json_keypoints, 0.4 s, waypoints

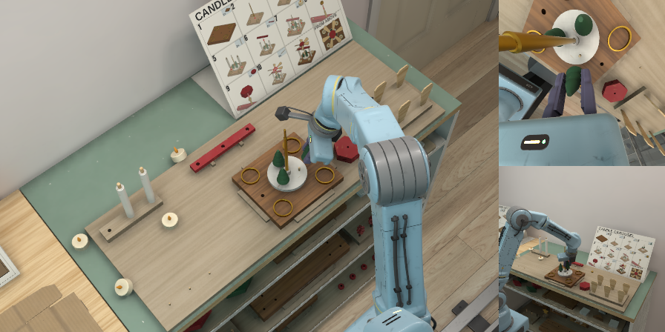R 496 -163 135, 22 26 -94, 78 -63 0, 22. Base. Camera -111 452 1400, 44 -32 -84, -65 -76 -5
{"arm": {"points": [469.9, -194.6, 247.7, 479.4, -149.9, 134.8, 512.3, -176.7, 134.9]}, "base": [0.0, 0.0, 0.000]}

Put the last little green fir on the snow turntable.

{"arm": {"points": [474.7, -196.5, 223.9, 493.5, -159.2, 111.0, 508.8, -172.1, 111.1]}, "base": [0.1, -0.1, 0.000]}
